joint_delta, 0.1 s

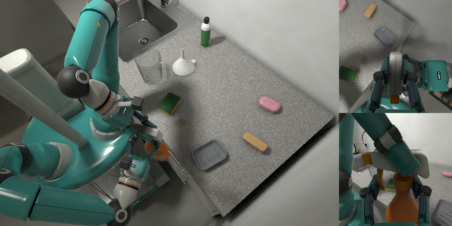R joints -33 50 88 75 82 54, 341 243 221, -59 80 0, 80 59 0, 59. L joints -37 -14 119 -51 80 79, 358 244 271, 47 34 -81, 58 -81 0, 24. Torso joints 525. Camera 612 198 788, -44 22 -87, 59 80 -10

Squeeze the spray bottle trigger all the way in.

R500499501504495500477 L497501496508504502477
